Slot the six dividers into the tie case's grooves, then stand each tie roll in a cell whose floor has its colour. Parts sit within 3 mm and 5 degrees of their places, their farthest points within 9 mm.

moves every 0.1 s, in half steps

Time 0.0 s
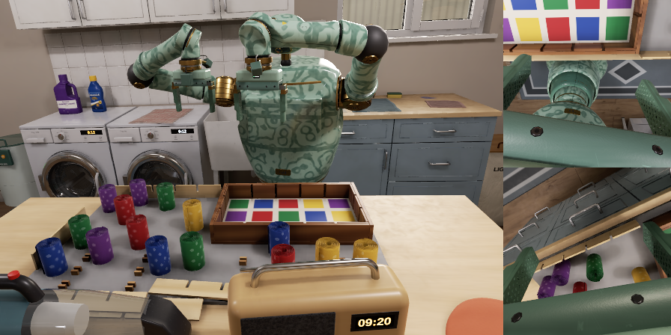C521 R455558529501600500595499469110e401533570 L505555478500600501405500531110e577512486

R501502501500500500460 L501502501
R497510497500506500460 L520504500500506500500
R489520492500514500460e499498510 L549506495500514500500
R481532485500524500460e496502516 L576508491500522500500
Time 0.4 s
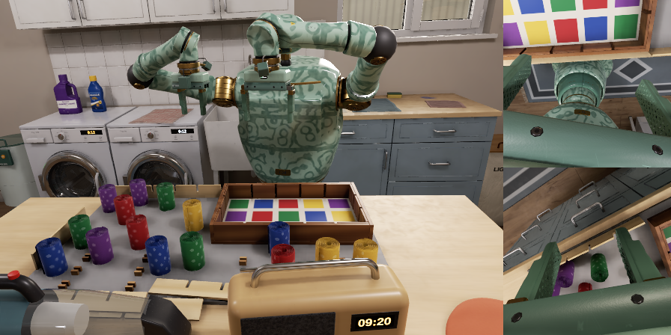C521 R453561527501600500592499462044e401534571 L512556477500600500408500538110e582513485

R476538479500532500461 L596508488500530500500
R471544478499534501500 L607508487500534500500
R470546476499536501500 L610510487501534499500
R473544476500536500500 L610510487500532497500
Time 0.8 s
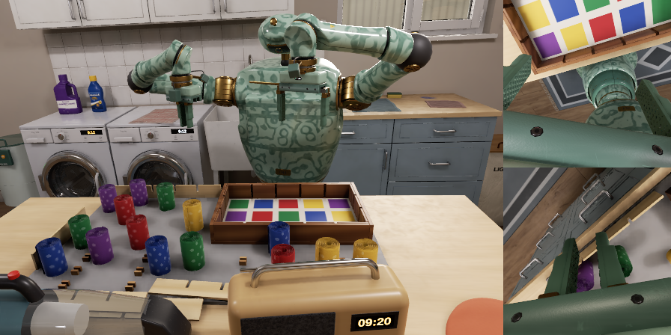C521 R446570522501600500579499439019e399539573 L535558474499600500420499560110e604518483

R471544478500536500500 L610510487500534497500
R471544478499536501500 L612510486500534497500e595518529
R471544478499536501500 L612510486500534497500e594504544
R471544478499534501500 L609508489501532499500e587496554
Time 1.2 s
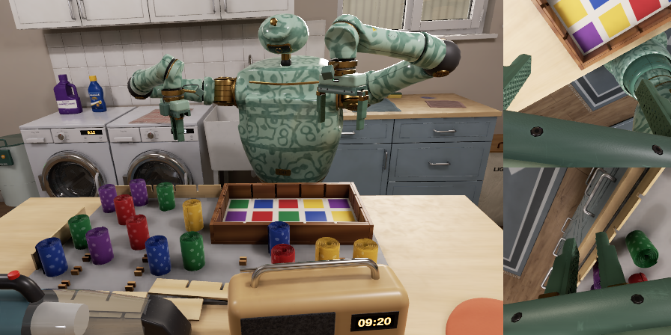C521 R440580517501600500560499420019e398544574 L559559470500600500437500578110e625523489

R470544476499534501500 L606508489501532499500e580500556
R470544476500536500500 L590508490501528499500e561502549
R470546476500536500500 L569508492500522497500e544502538
R470546476499534501500 L540506497499512499500e523500522
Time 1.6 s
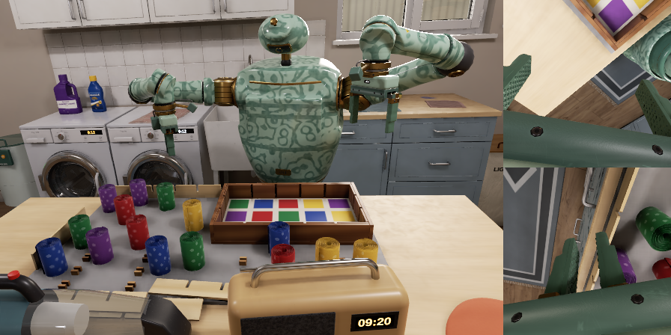C521 R433589511501600500536500407019e397548574 L577560468500600500453500588110e640525499

R471544478499534501500 L514502500
R471544478500536500500
R470544476500536500500 L500502500501500499500
R471544478499534501500 L500502500
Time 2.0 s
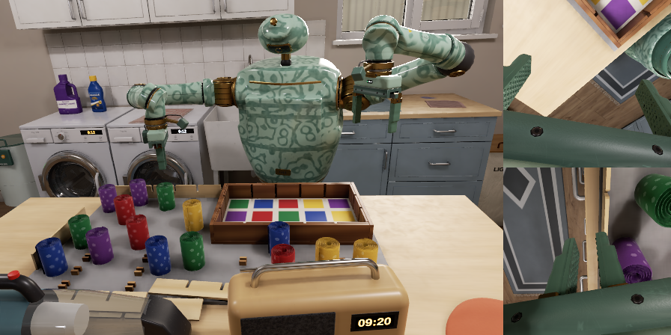C521 R427599506501600500509500400019e398553573 L577560468500600500453500588110e641525500

R471544478499534501500
R477540483499526501500
R486540489500516500500
R494530494500508500500
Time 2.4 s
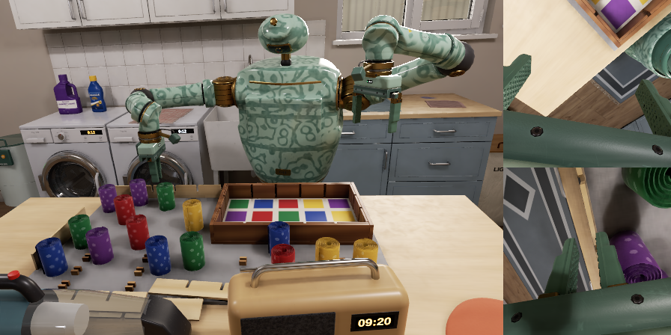C521 R422607502501600500492500400019e398557571 L577560468500600500453500588110e641525500

hold
hold
hold
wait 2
L500504500
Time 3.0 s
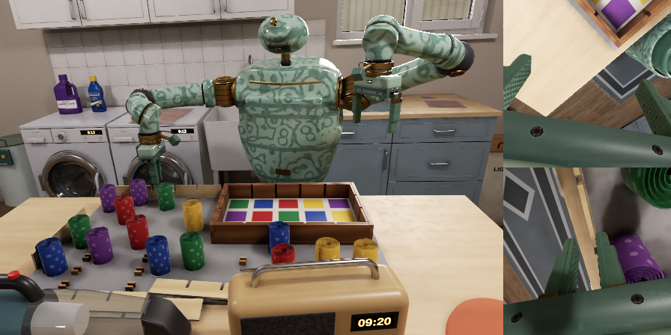C521 R422608502500600500492500400019e398557571 L577560468500600500453500588110e641525500

hold
hold
R500504500 L501502501
R506516494
R511528489500498500500
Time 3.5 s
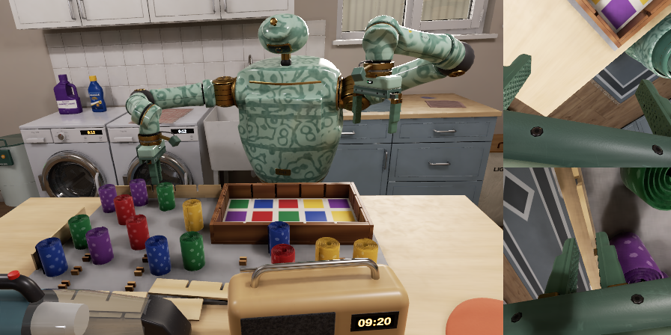C521 R423609502500600500492500400019e398558571 L577561468500600500453500588110e641525500

R510536490
R503536497
R500524500499500501500
hold
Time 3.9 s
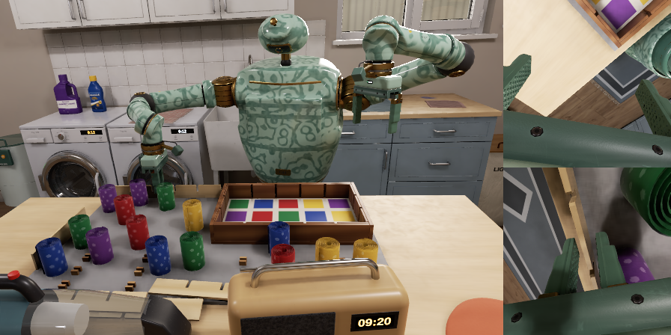C521 R424616500500600500493500400019e399560569 L577561468500600500453500588110e641525500

R501502501
hold
hold
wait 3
R499504501
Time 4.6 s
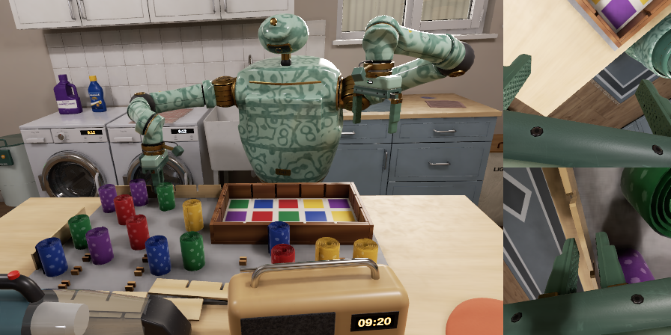C521 R424616501500600500493500400019e399560569 L578561468500600500453500588110e641525500

hold
R501502501
hold
R500502500500500500480
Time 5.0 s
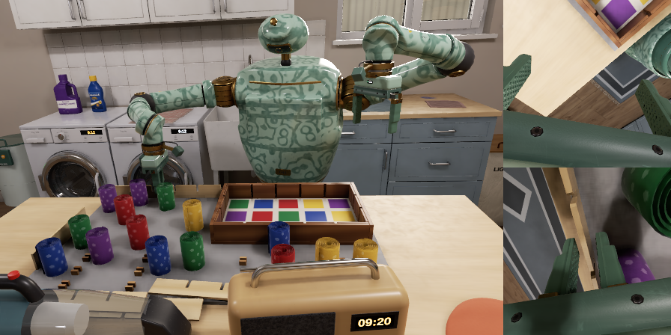C521 R424616501500600500493500400019e398560569 L578561468500600500453500588110e641525500

R500502500
hold
hold
R501486501
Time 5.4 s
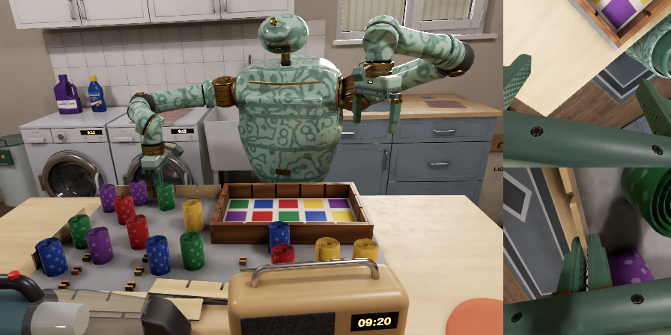C521 R424616501500600500493500400004e399560569 L577561468500600500453500588110e641525500

R501456501
R501426501
R501402501
R510396496
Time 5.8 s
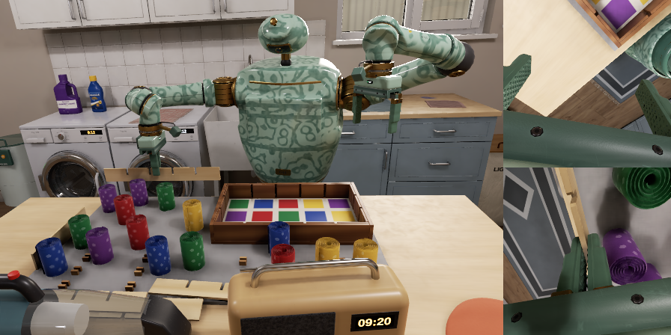C521 R424598501500600499493499400004e398554569 L577561468500600500453500588110e641525500

R525402486
R551428474
R577470461
R594498449
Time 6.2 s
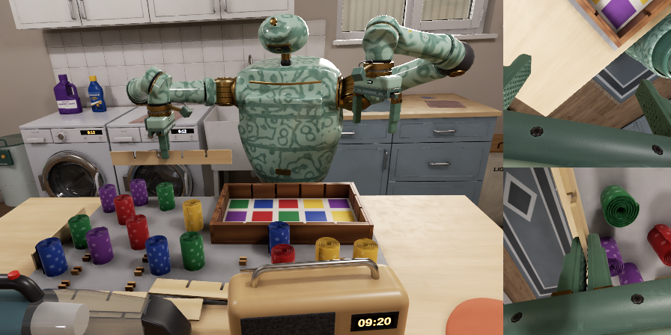C521 R437585494499600500493500400004e402547559 L578561468500600500453500588110e641525500

R598512448
R598516448
R596516448
R597514447499500501500e563508421
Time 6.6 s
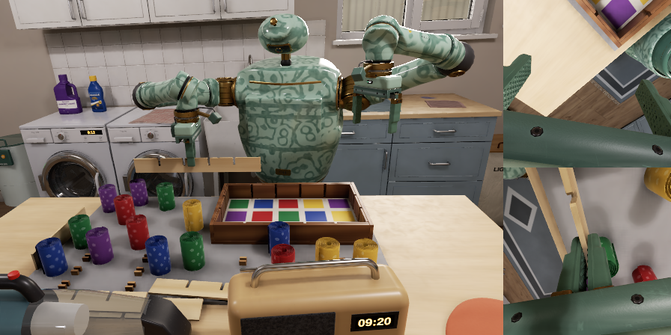C521 R459588482499600501493501400004e413547540 L577561468500600500453500588110e641525500

R600514447
R600516447
R598516448
R597514449
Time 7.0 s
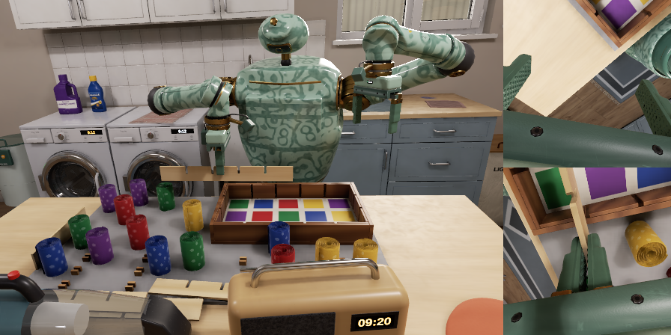C521 R481591471498600501493501400004e430549524 L578561468500600500453500588110e641525500

R597514449
R597514447497500500500
R597516447e603502461
R596516448e610504468
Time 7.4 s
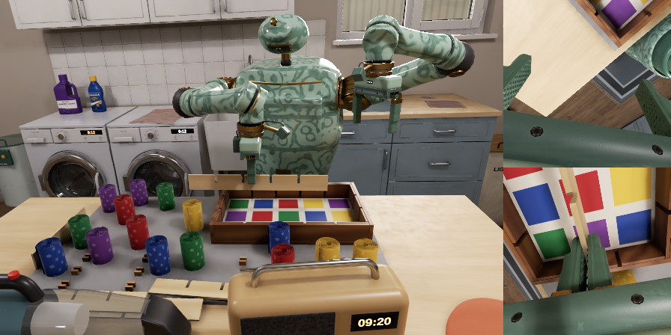C521 R502593460498600501492501400004e451549514 L578561468500600500453500588110e641525500

R596514448e620498477
R579520457
R551530474
R521528487497500500500
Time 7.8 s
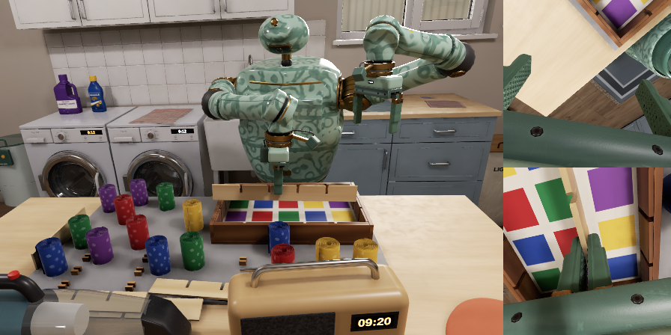C521 R517598452498600501493500400004e473550510 L578561468500600500453500588110e641525500

R504516496
hold
R500502500
hold
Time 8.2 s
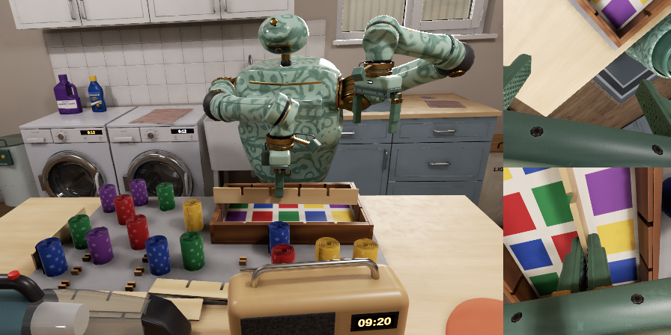C521 R517599452498600500492500400004e475552510 L578561468500600500453500588110e641525500

hold
R506508500
R513514498
R510516498
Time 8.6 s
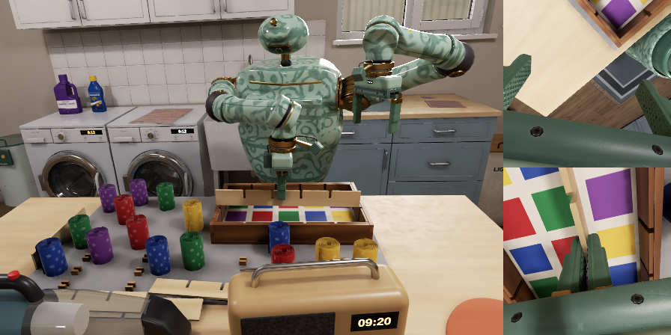C521 R519601451498600500492500400004e477552510 L578561468500600500453500588110e641525500

R506514500499500499500
R503510500
R503506500
R504504501
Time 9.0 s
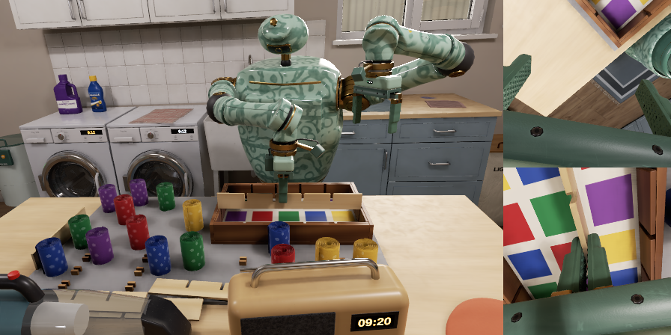C521 R519602451499600499492499400004e477554510 L577561468500600500453500588110e641525500

R501508501500500497500
R499512501500500494500
R496512501
R499508501
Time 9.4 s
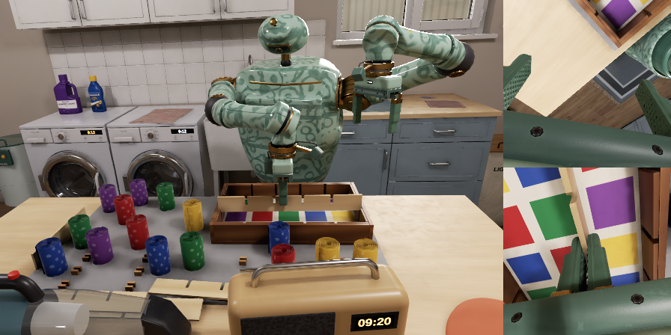C521 R519604451501600499492500400004e476555510 L578561468500600500453500588110e641525500

hold
hold
R499502501
R499504501
R499516501
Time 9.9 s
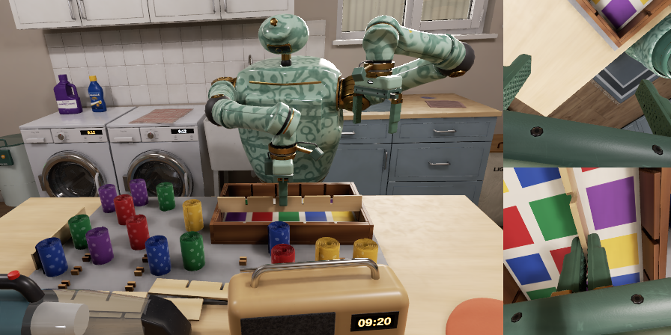C521 R519605451501600499492500400004e476555510 L578561468500600500453500588110e641525500

R497530500
R497536500 L499502501
R497536500
R497530500
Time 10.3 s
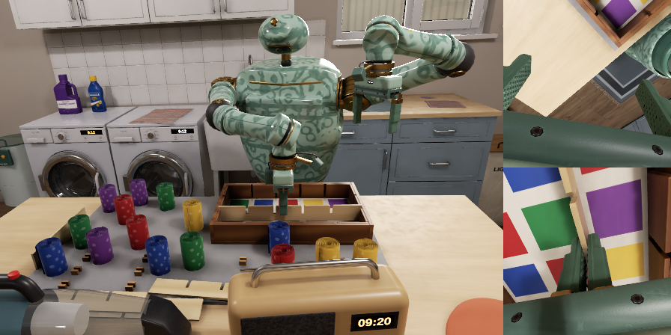C521 R519612451500600500492500400004e476559510 L578561468500600500453500588110e641525500

R497522500
hold
hold
hold
R499502501
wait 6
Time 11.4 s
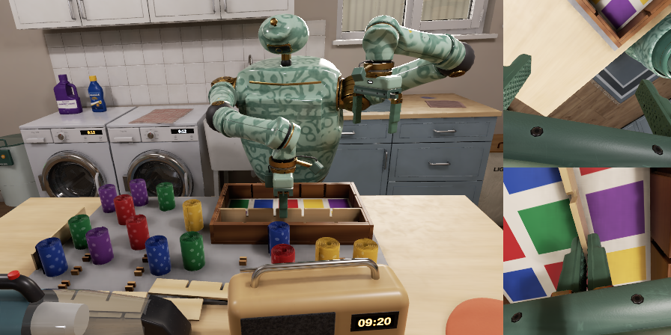C521 R519613451501600499492499400004e476560510 L578561468500600500453500588110e641525500

hold
R500502500500500500516
hold
hold
hold
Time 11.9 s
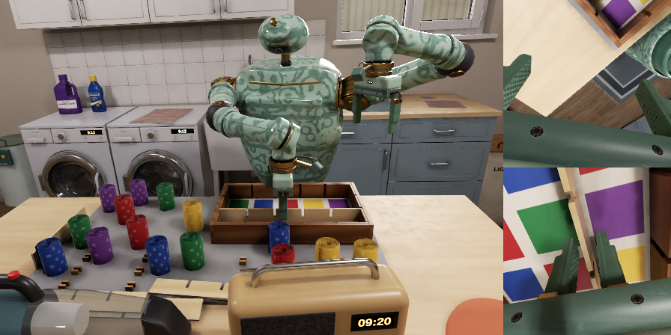C521 R519614451501600500492500400020e476560510 L577561468500600500453500588110e641525500

R500494503
R500472503
R499452501
R499448501
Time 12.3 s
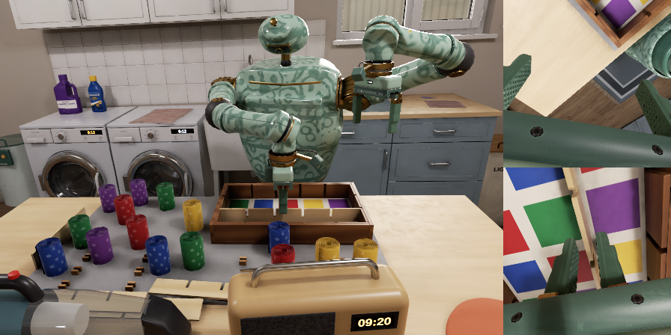C521 R519608451501600499493499400020e476557510 L577561468500600500453500588110e641525500

R499456501
R500476500
hold
hold
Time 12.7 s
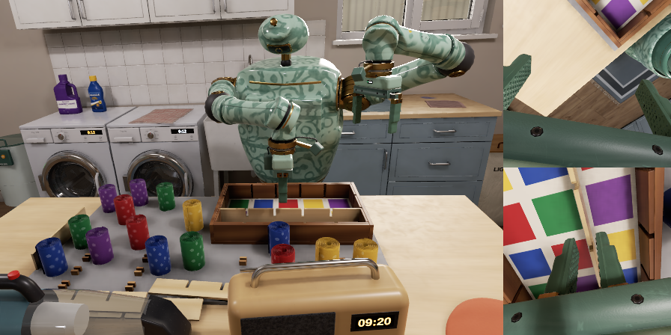C521 R519601451501600499492500400020e476553510 L578561468500600500453500588110e641525500

hold
hold
B500499503
B500497509
B501495519
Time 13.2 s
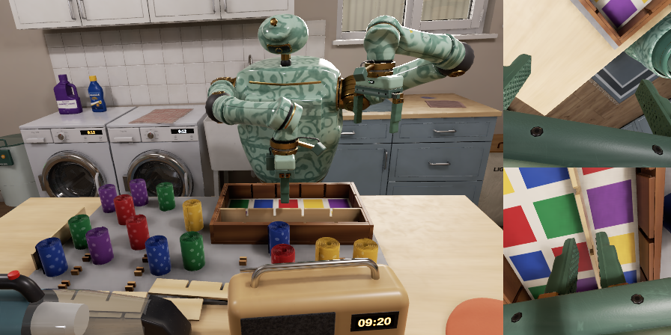C521 R521602451501600500494500400020e476553509 L579561469500600500452500588110e641525501

B501493529
B501490538
B502488547
B502486554
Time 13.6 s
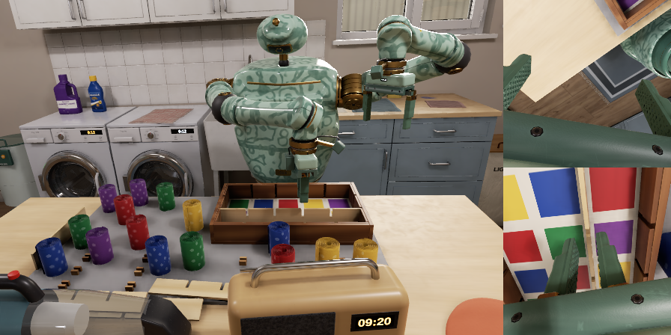C521 R534601450501600500507500400020e482553504 L589561476500600500441500581110e646525514

B502484560
B503483567
B503482572
B503481574
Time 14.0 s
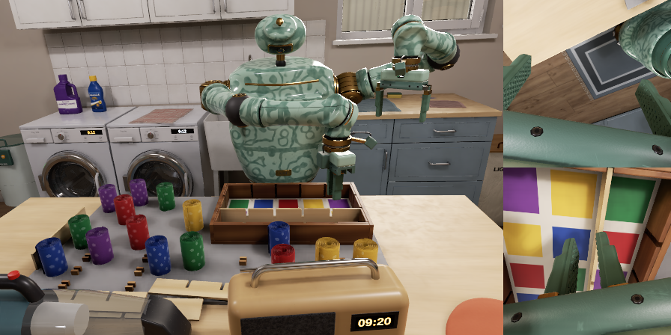C521 R555602453501600500527500404020e492553495 L604561490500600500426500567110e652525538

B503480577
B504479581
B504479581
B504479579
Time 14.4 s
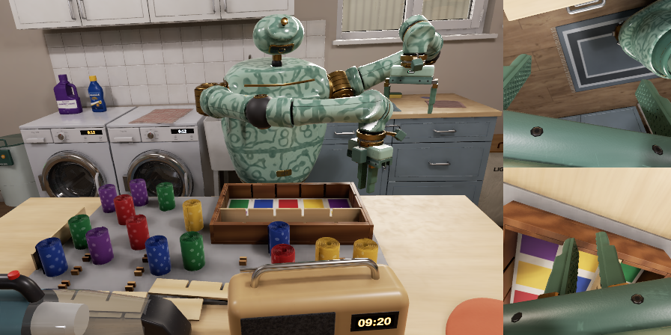C521 R578602462501600500550500413020e507553488 L616561509500600500412500547110e652525567

B503480578
B503481575
B503482569
B503483565
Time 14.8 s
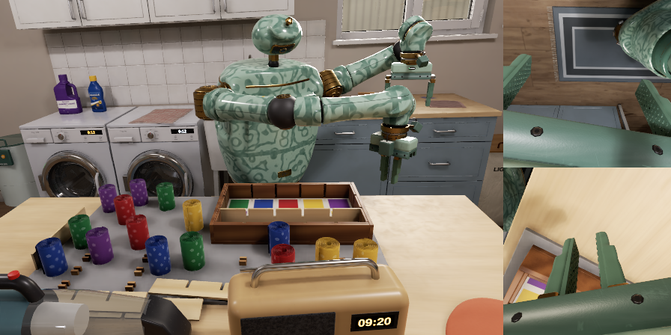C521 R596602475501600500568500427020e522553484 L623561529500600500403500526110e645525595

B502485558
B501487551
B500490541
B501492535
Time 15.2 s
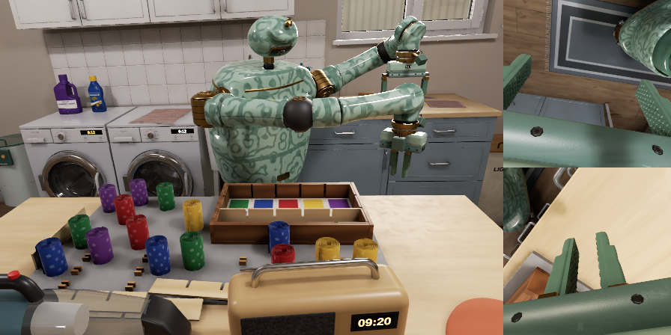C521 R607601486501600500578499437020e535552486 L626561543500600500401500512110e637527617

B501494526
B501495516
hold
hold
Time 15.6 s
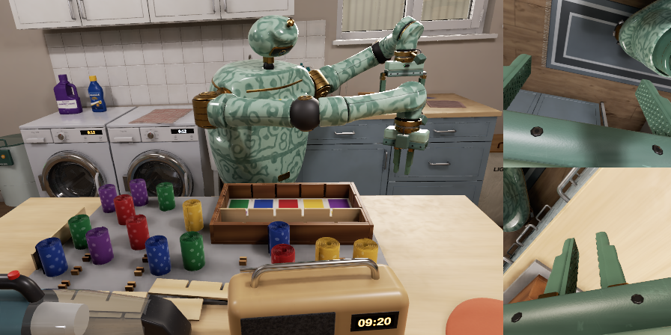C521 R609602489501600500580499440020e539552487 L626561547500600500400500508110e633528623

R503500506
hold
hold
R486488492500504500534 L499502504
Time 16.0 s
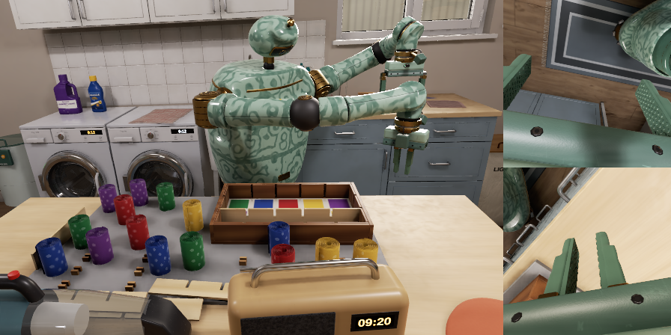C521 R609601488501600500580500440022e538552487 L626561547500600500400500508110e633528623

R466476478500508500500
R443482458500514500500
R424496443500520500500
R416504437500522500500
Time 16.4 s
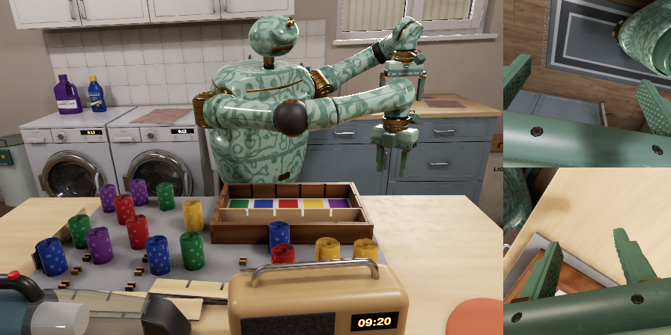C521 R595598478502600500572499431054e528550472 L625561547500600500400500508110e633528623

R416504437500520503500
R416502437500520503500e402518423
R416502437501522501500
R413504437501522501500
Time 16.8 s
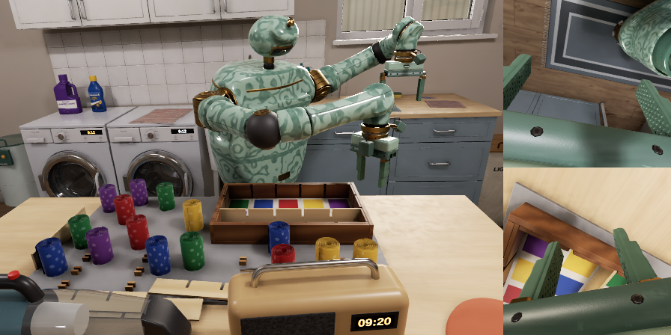C521 R577598463502600500561499420054e510553457 L626561547500600500400500508110e633528623

R413504437500522503500
R414502436499522501500
R417502439499520501500
R417502439501520501500
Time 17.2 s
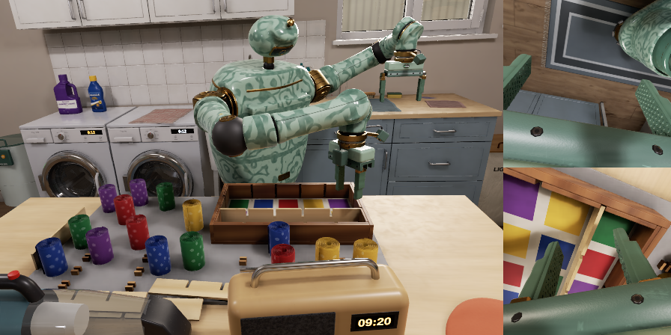C521 R559599449501600500547499412054e490553449 L626561547500600500400500508110e633528623

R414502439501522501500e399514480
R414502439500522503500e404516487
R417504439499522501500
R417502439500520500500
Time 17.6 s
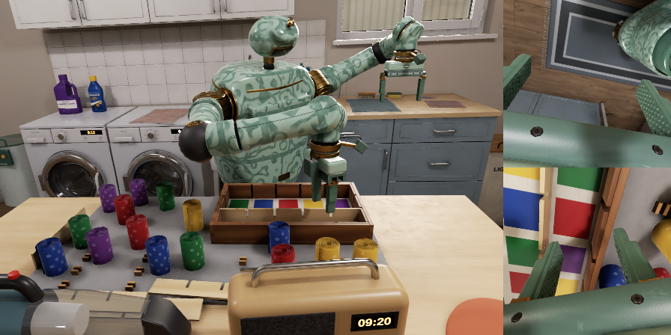C521 R540599434502600500532499405054e471554446 L626561547500600500400500508110e633528623

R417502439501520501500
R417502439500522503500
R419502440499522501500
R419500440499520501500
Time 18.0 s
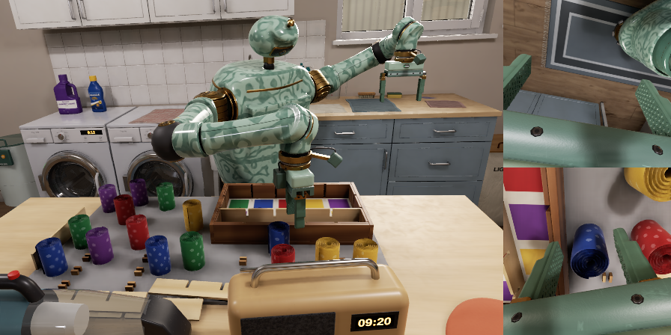C521 R521599420501600500516500401054e456554447 L626561547500600500400500508110e633528623

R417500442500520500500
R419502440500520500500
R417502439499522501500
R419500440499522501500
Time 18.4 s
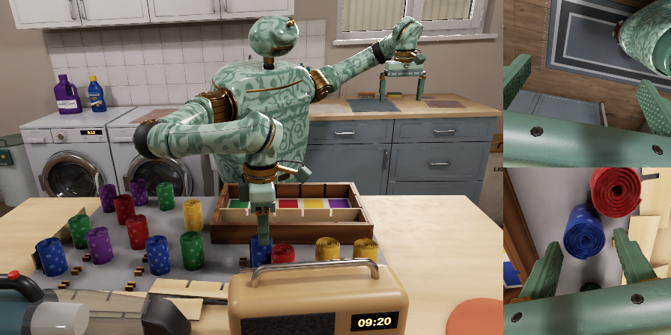C521 R503599405501600500500500400054e445553450 L625561547500600500400500508110e633528623

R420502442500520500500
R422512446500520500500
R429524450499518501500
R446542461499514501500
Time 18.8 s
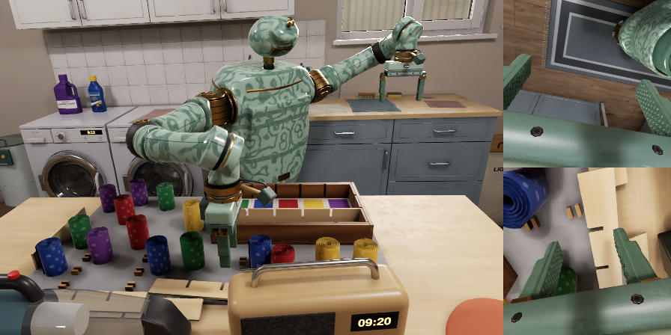C521 R486603392501600500486500401054e440554452 L625561547500600500400500508110e633528623

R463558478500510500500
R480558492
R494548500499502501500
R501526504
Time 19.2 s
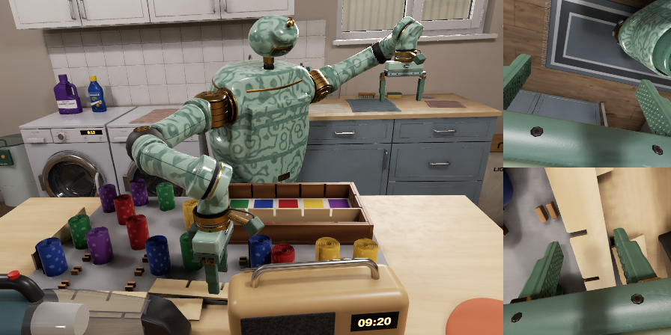C521 R482615389501600500482500402054e439558452 L625561547500600500400500508110e633528623

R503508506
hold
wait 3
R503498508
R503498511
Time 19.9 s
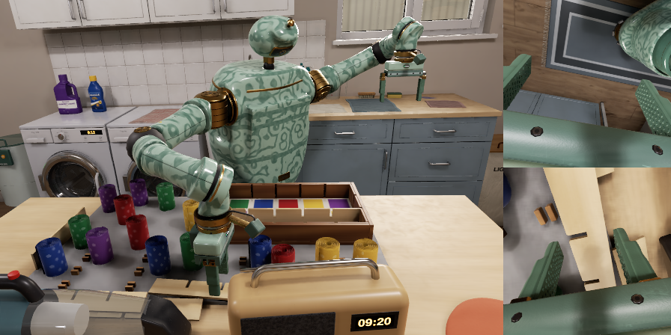C521 R483615389500600500482500402054e439558452 L626561547500600500400500508110e633528623

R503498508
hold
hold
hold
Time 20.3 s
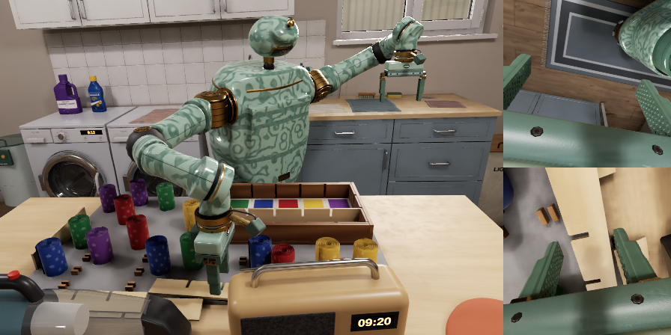C521 R483615389500600500482500402054e439558452 L626561547500600500400500508110e633528623

R489514509
R479528507
R483530506
R496522507
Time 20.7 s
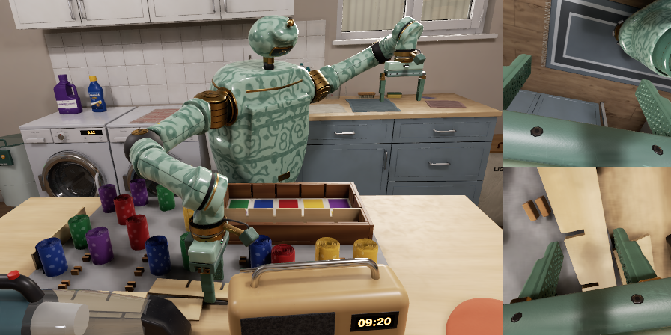C521 R480620390501600500482500402054e437560453 L625561547500600500400500508110e633528623

R500512508
hold
hold
hold
R501500504500500500480 L503502506500500500460
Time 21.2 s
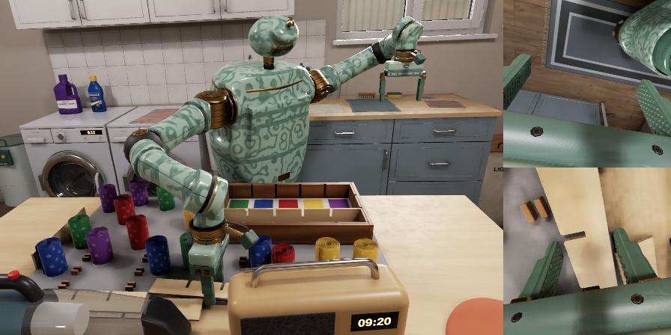C521 R480621390501600500482500402054e437560453 L625561547500600500400500508110e633528623

L503502506500500500460
R501498507 L500502506500500500460
L500502506500500500460
L503500506500500500460
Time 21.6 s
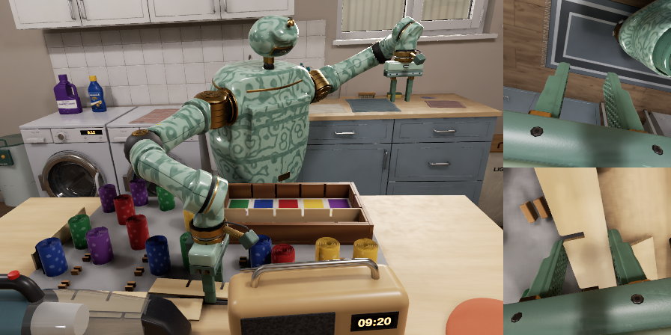C521 R480621390501600500482500402043e437560453 L625561547500600500400500508027e633528623

hold
hold
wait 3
R501484507
R501456507
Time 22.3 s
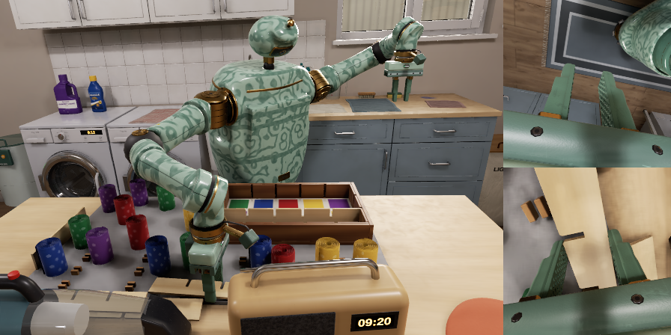C521 R480620390501600500482500402043e437560453 L626561547500600500400500508026e633528623

R503428506
R503408506
R507400510497496500500
R516402518494492500500
